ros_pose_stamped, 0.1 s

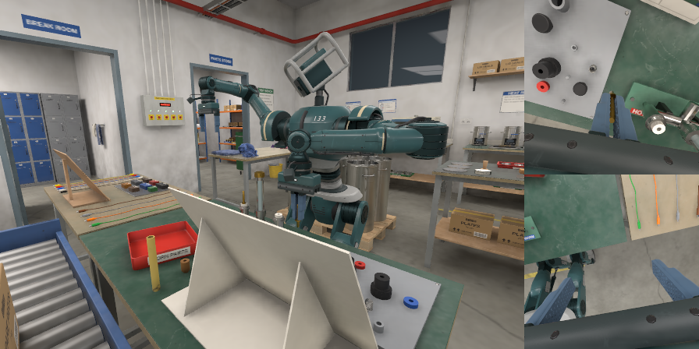R 285 -437 363, 0 0 -100, 0 -100 0, 110. L 434 193 136, 0 0 -100, 11 -99 0, 7. Base. Camera 984 591 395, -70 -68 -20, -70 72 -2
right_pose: {position: {x: 0.2853, y: -0.4368, z: 0.3631}, orientation: {x: 1.000, y: 0.000, z: 0.000, w: 0.000}}
right_gripper: {position: 0.1100}
left_pose: {position: {x: 0.4337, y: 0.1931, z: 0.1357}, orientation: {x: 0.999, y: 0.054, z: 0.000, w: 0.001}}
left_gripper: {position: 0.0068}
base: {forward: 0.0000, left: 0.0000, turn_left: 0.000}

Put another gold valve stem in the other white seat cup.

right_pose: {position: {x: 0.2853, y: -0.4368, z: 0.3627}, orientation: {x: 1.000, y: 0.000, z: 0.000, w: 0.000}}
left_pose: {position: {x: 0.4150, y: 0.1445, z: 0.1461}, orientation: {x: 0.999, y: 0.033, z: -0.001, w: 0.002}}
left_gripper: {position: 0.0000}
base: {forward: -0.0001, left: 0.0002, turn_left: 0.000}
